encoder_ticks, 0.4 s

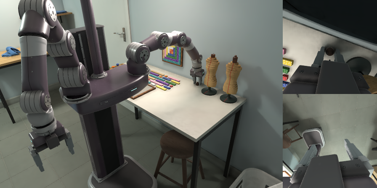R joints 41 17 12 119 0 32 -41, 306 -400 1006, 0 0 -100, 0 -100 0, 94. L joints 88 77 9 51 -4 30 15, 75 758 779, -3 21 -98, 99 16 1, 36. Torso joints 743. Base. Camera 888 -491 1514, -67 56 -49, 66 75 -6
2512,2241,2182,3407,2048,2411,1584,94,3046,2926,2156,2632,2001,2390,2215,36,743,0,0,2048

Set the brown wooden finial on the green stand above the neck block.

2511,2241,2182,3407,2048,2411,1585,94,3046,2933,2157,2628,1999,2385,2216,36,743,0,0,2048
